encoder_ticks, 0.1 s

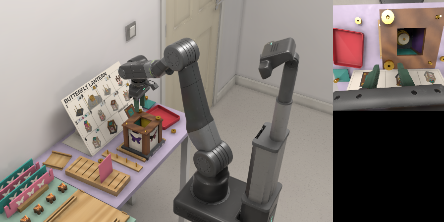R joints 12 31 84 0 65 165, 524 -167 182, 1 0 -100, -5 100 0, 40. Torso joints 489. Base. Camera -444 1200 1378, 42 -69 -59, -85 -52 1
2187,2403,2999,2048,2786,3924,40,489,0,0,2048

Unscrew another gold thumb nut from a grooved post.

2186,2406,2999,2049,2785,3925,40,489,0,0,2048
